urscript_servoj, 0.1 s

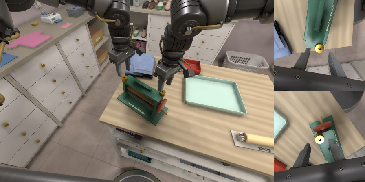R joints 118 10 -109 103 -71 24 134, 490 -75 211, 0 0 -100, -75 66 0, 47. L joints 123 7 -127 88 -59 33 -134, 567 116 211, 0 1 -100, -83 55 0, 47. Torso joints 735. Base. Camera 127 8 588, 65 7 -76, 10 -99 0
servoj([2.0549, 0.1792, -1.8949, 1.7988, -1.2327, 0.4129, 2.3395]) # right
rq_move(146) # right
servoj([2.1406, 0.1278, -2.2205, 1.5445, -1.0248, 0.5760, -2.3384]) # left
rq_move(146) # left
set_torso([0.735])
set_base([0.000, 0.000, 0.0000])

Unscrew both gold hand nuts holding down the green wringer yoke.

servoj([2.0361, 0.1767, -1.8998, 1.7990, -1.2277, 0.3934, 2.3506]) # right
servoj([2.1247, 0.1293, -2.2245, 1.5496, -1.0157, 0.5580, -2.3420]) # left
